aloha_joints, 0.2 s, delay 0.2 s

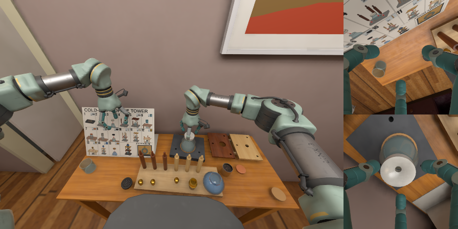R joints 91 19 -96 81 -120 102 103, 558 -76 158, 0 0 -100, -29 96 0, 67, tips 0 -42 146, 36 21 146, -35 21 146. L joints 107 48 -100 95 -115 112 -80, 518 290 269, 0 0 -100, 1 -100 0, 69, tips 0 42 146, 37 -22 146, -37 -21 147. Torso joints 358. Base. Camera 113 5 645, 78 3 -62, 4 -100 0
[1.861, 0.838, -1.741, 1.652, -2.014, 1.948, -1.396, 0.49, 0.000, 0.042, 0.146, 0.037, -0.022, 0.146, -0.037, -0.021, 0.147, 1.584, 0.329, -1.677, 1.410, -2.096, 1.772, 1.805, 0.47, 0.000, -0.042, 0.146, 0.036, 0.021, 0.146, -0.035, 0.021, 0.146, 0.358, 0.000, 0.000, 0.000]

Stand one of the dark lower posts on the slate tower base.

[1.861, 0.837, -1.741, 1.651, -2.014, 1.948, -1.396, 0.49, 0.000, 0.043, 0.146, 0.037, -0.021, 0.146, -0.037, -0.021, 0.147, 1.657, 0.312, -1.676, 1.558, -2.069, 1.785, 1.665, 0.33, 0.000, -0.033, 0.146, 0.028, 0.016, 0.146, -0.028, 0.016, 0.146, 0.358, 0.000, 0.000, 0.000]
